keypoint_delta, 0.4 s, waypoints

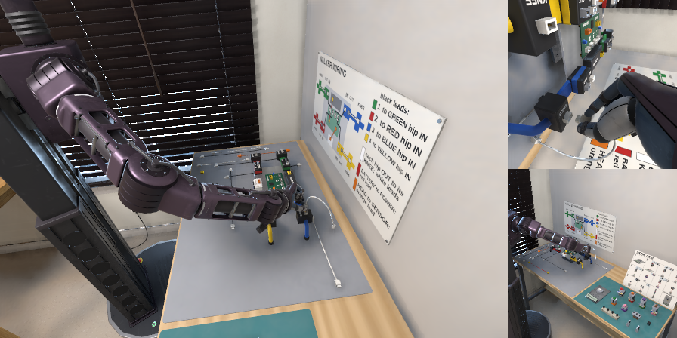R 112 523 500, 76 64 10, -12 -2 99, 3, tips 14 28 105, 14 48 106, 5 38 52, -8 36 47, -18 35 43. Base. Camera 646, -5 60 80, 100 8 0

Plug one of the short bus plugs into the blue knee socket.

R499503501502497503503497494t500510497i501489496m500500500r500499500l500500500
